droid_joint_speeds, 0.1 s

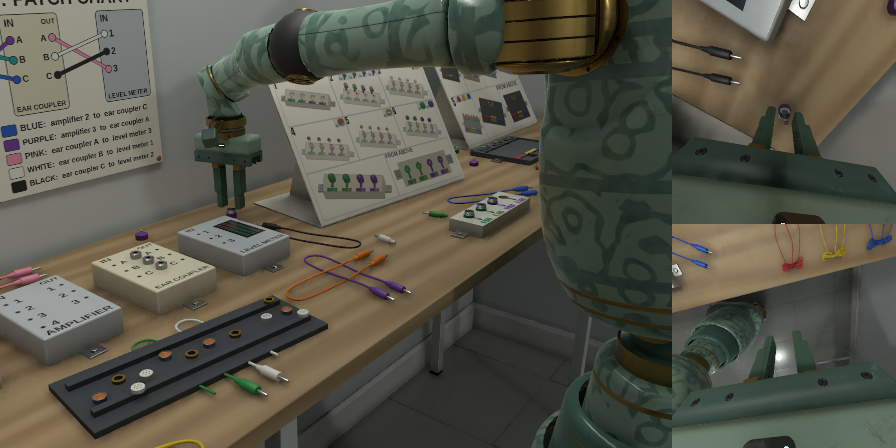R joints 125 100 -104 134 138 -124 63, 308 -414 193, 1 1 -100, 26 -97 -1, 25. L joints 93 23 -110 35 131 -87 157, 648 322 33, -1 1 -100, 86 52 -1, 25. Torso joints 286. Base. Camera -367 832 405, 76 -55 -35, -59 -81 0

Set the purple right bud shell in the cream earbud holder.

[0.00, 0.00, 0.00, 0.00, 0.00, 0.00, 0.00, 0.78, -0.09, -0.08, 0.03, -0.16, -0.02, 0.04, -0.09, 0.78, 0.000, 0.000, 0.000, 0.00]
